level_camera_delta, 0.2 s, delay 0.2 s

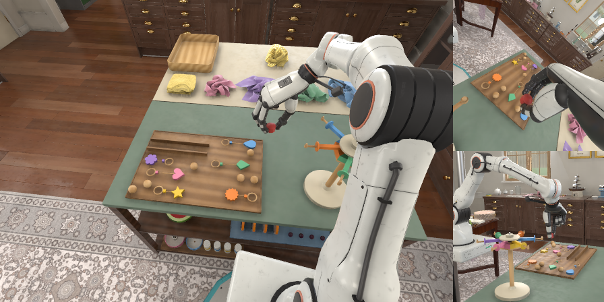R 162 570 558, -2 100 -3, -100 -2 -10, 22, tips 21 46 176, 35 90 178, 8 89 177, -14 60 80, -31 59 72. Base. Camera 1587, 0 79 61, 100 0 0

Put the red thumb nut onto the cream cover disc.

R576459460499515501485t502519494i497487496m500491496r500500500l501500501 B500500500
